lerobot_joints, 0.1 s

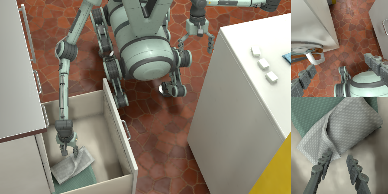R joints 23 33 -13 54 38 -76 17, 536 -461 172, 1 3 -100, -46 -89 -3, 40. L joints 87 49 -76 141 77 -99 89, 413 130 593, 34 0 -94, 0 -100 0, 116. Torso joints 19. Camera 1499 -486 1964, -54 21 -81, 26 96 7
{"right_j1.pos": 23.2, "right_j2.pos": 32.8, "right_j3.pos": -13.0, "right_j4.pos": 53.8, "right_j5.pos": 38.1, "right_j6.pos": -75.9, "right_j7.pos": 16.8, "right_grip.pos": 34, "left_j1.pos": 86.7, "left_j2.pos": 48.9, "left_j3.pos": -76.1, "left_j4.pos": 140.8, "left_j5.pos": 77.2, "left_j6.pos": -99.0, "left_j7.pos": 89.3, "left_grip.pos": 100, "t1.pos": 19.2}

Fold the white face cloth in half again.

{"right_j1.pos": 23.2, "right_j2.pos": 32.8, "right_j3.pos": -13.0, "right_j4.pos": 53.8, "right_j5.pos": 38.1, "right_j6.pos": -75.9, "right_j7.pos": 16.8, "right_grip.pos": 23, "left_j1.pos": 86.7, "left_j2.pos": 48.9, "left_j3.pos": -76.1, "left_j4.pos": 140.8, "left_j5.pos": 77.2, "left_j6.pos": -99.0, "left_j7.pos": 89.3, "left_grip.pos": 100, "t1.pos": 19.2}
